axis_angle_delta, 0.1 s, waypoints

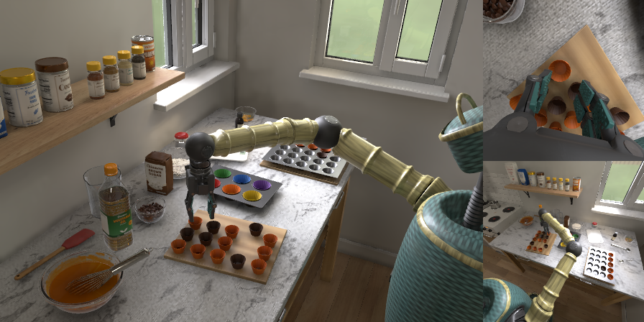R 772 194 85, 0 0 -100, -64 -77 0, 52. Base. Camera 18 1096 913, 49 -73 -48, -82 -57 4

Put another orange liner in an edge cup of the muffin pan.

position: -0.9 8.9 -0.1; rotation: 0.44 -0.88 0.17 0.4
base: -0.1 0.0 0.0
